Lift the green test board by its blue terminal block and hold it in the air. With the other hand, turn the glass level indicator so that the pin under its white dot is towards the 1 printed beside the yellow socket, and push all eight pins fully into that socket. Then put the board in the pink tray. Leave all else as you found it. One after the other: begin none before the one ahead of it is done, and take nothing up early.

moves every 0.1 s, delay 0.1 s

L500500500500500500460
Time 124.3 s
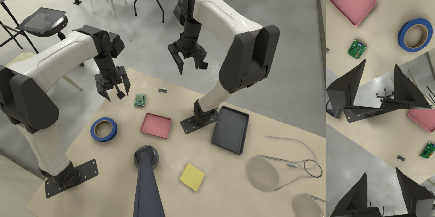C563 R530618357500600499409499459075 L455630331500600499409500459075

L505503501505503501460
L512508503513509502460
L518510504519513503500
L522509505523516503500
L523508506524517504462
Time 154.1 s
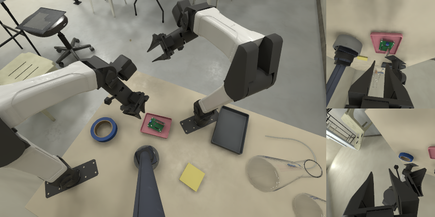C563 R486608367414548481547556432042 L482630309563573473542497590028

hold
R499499500
hold
hold
hold
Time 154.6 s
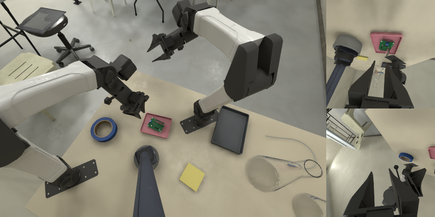C563 R487608367414548481547557432042 L482630309563573473542497590028

done
